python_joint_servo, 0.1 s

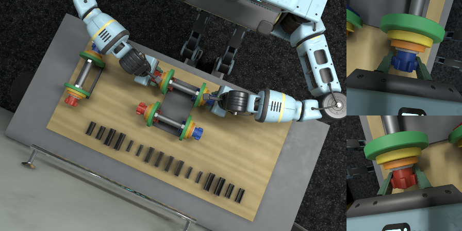R joints 139 48 -116 118 -67 60 -29, 428 -152 64, -12 34 -93, 99 1 -12, 52. L joints 122 44 -94 120 97 -69 -15, 428 99 65, -4 -34 -94, -100 0 5, 54. Torso joints 361. Base. Camera 664 36 1160, -10 -5 -99, -40 92 -1
right.servo_j([2.432, 0.840, -2.018, 2.061, -1.178, 1.040, -0.512])
right.gripper.move(0.052)
left.servo_j([2.122, 0.763, -1.632, 2.089, 1.694, -1.199, -0.263])
left.gripper.move(0.054)
torso.move(0.361)
base.move(0.000, 0.000, 0.000)

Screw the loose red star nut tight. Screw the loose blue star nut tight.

right.servo_j([2.405, 0.816, -1.999, 1.993, -1.080, 1.105, -0.558])
right.gripper.move(0.042)
left.servo_j([2.124, 0.764, -1.634, 2.100, 1.675, -1.193, -0.254])
left.gripper.move(0.044)
